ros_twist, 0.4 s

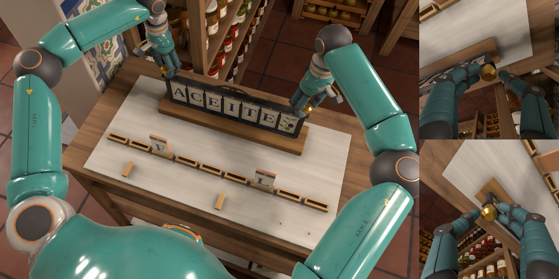R 611 -177 198, 0 0 -100, -76 65 0, 31, tips 0 -25 146, 12 24 146, -12 23 146. L 609 249 199, 1 0 -100, 42 91 1, 32, tips 0 25 145, 12 -24 147, -12 -24 147. Base. Camera 27 -136 941, 46 20 -86, 36 -93 -2

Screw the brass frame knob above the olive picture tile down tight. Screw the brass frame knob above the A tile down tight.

right_twist: {linear: {x: 0.001, y: 0.001, z: 0.000}, angular: {x: 0.00, y: 0.01, z: 2.03}}
right_gripper: {position: 0.031}
right_thumb: {thumb_x: 0.000, thumb_y: 0.000, thumb_z: 0.000}
right_index: {index_x: 0.000, index_y: 0.000, index_z: 0.000}
right_middle: {middle_x: 0.000, middle_y: 0.000, middle_z: 0.000}
left_twist: {linear: {x: -0.001, y: 0.000, z: 0.000}, angular: {x: -0.01, y: 0.01, z: 2.01}}
left_gripper: {position: 0.033}
left_thumb: {thumb_x: 0.000, thumb_y: 0.000, thumb_z: 0.000}
left_index: {index_x: 0.000, index_y: 0.000, index_z: 0.000}
left_middle: {middle_x: 0.000, middle_y: 0.000, middle_z: 0.000}
cmd_vel: {linear: {x: 0.000, y: 0.000}, angular: {z: 0.000}}
